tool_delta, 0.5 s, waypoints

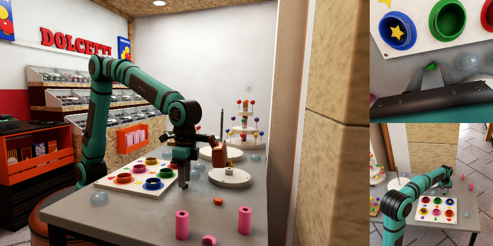R 2 294 669, 0 100 0, 31 0 95, 42. Camera 1101, 0 15 99, 100 -1 0

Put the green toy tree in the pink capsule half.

R500500504500500500483
